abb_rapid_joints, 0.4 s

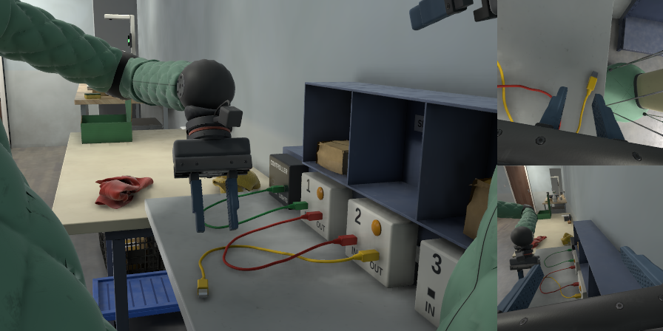R joints 18 29 20 128 -78 84 -39, 603 -312 374, 34 93 -16, 93 -31 20, 110. L joints 69 41 -89 135 -106 65 -13, 458 -21 88, -11 -44 -89, -96 27 -1, 37. Torso joints 730. Camera 174 -656 327, 46 86 -22, 89 -46 1
T_ROB_R: MoveAbsJ [17.7,29.2,19.7,128.2,-77.8,84.4,-38.5], vmax, fine, tool0;
T_ROB_R: g_MoveTo 110.0;
T_ROB_L: MoveAbsJ [68.8,41.4,-89.5,135.5,-105.8,65.3,-13.0], vmax, fine, tool0;
T_ROB_L: g_MoveTo 36.7;
Set_torso [730.1];

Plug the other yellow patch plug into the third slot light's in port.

T_ROB_R: MoveAbsJ [17.6,29.2,19.7,128.2,-77.8,84.4,-38.6], vmax, fine, tool0;
T_ROB_L: MoveAbsJ [70.0,42.1,-90.9,135.6,-100.5,65.6,-23.5], vmax, fine, tool0;
